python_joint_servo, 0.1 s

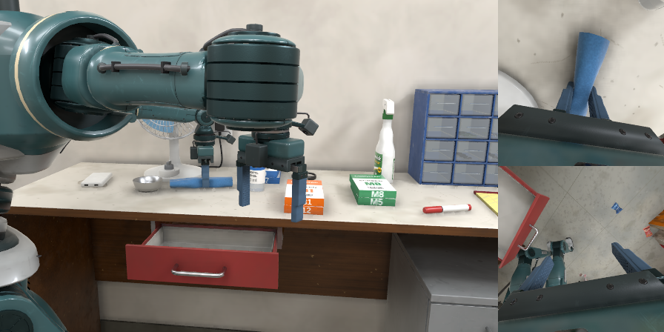R joints 79 92 -82 133 -91 88 -139, 298 -357 238, 0 0 -100, 0 -100 0, 110. L joints 75 17 -82 45 78 -82 -10, 612 178 122, 0 0 -100, -61 -79 0, 27. Torso joints 375. Base. Camera -247 -827 469, 71 67 -22, 69 -72 1
right.servo_j([1.384, 1.605, -1.427, 2.323, -1.596, 1.535, -2.423])
right.gripper.move(0.110)
left.servo_j([1.302, 0.297, -1.439, 0.787, 1.357, -1.426, -0.169])
left.gripper.move(0.027)
torso.move(0.375)
base.move(0.000, 0.000, 0.000)

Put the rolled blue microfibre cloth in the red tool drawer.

right.servo_j([1.385, 1.606, -1.426, 2.323, -1.595, 1.536, -2.424])
left.servo_j([1.330, 0.311, -1.473, 0.819, 1.392, -1.432, -0.148])
left.gripper.move(0.026)
